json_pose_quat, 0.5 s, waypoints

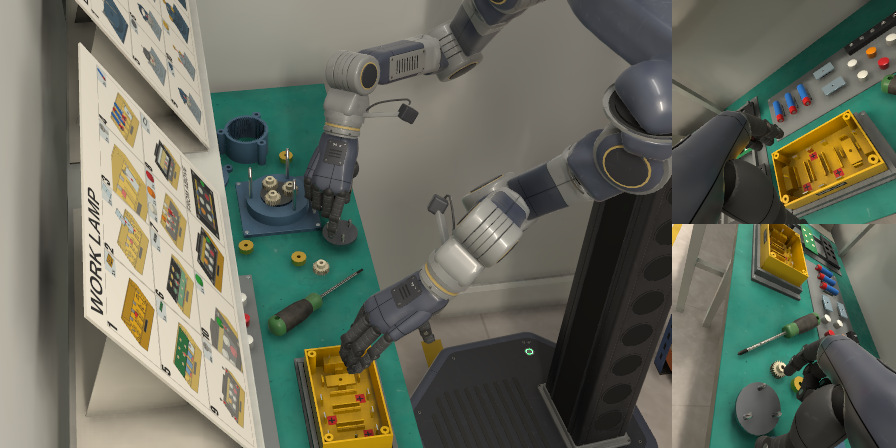R 394 -110 847, 0 0 -100, 52 86 0, 47, tips 15 4 124, 15 89 125, 6 44 74, -9 40 66, -21 39 59. L 425 247 939, 0 0 -100, -100 0 0, 96, tips 15 12 123, 21 -106 124, 4 -106 125, -13 -107 122, -28 -104 102. Base. Camera 794 1168 2146, -21 -68 -70, -96 27 3
{"right": {"position": [0.394, -0.110, 0.847], "rotation": [0.000, -0.268, -0.963, -0.002], "gripper": 0.047, "thumb": [0.015, 0.004, 0.124], "index": [0.015, 0.089, 0.125], "middle": [0.006, 0.044, 0.074], "ring": [-0.009, 0.040, 0.066], "little": [-0.021, 0.039, 0.059]}, "left": {"position": [0.425, 0.247, 0.939], "rotation": [0.001, 0.707, -0.707, 0.001], "gripper": 0.096, "thumb": [0.015, 0.012, 0.123], "index": [0.021, -0.106, 0.124], "middle": [0.004, -0.106, 0.125], "ring": [-0.013, -0.107, 0.122], "little": [-0.028, -0.104, 0.102]}, "base": [0.000, 0.000, 0.000]}

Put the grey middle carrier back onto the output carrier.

{"right": {"position": [0.391, -0.107, 0.809], "rotation": [0.002, -0.285, -0.959, 0.000], "index": [0.015, 0.090, 0.125], "middle": [0.007, 0.044, 0.073], "ring": [-0.010, 0.040, 0.066]}}
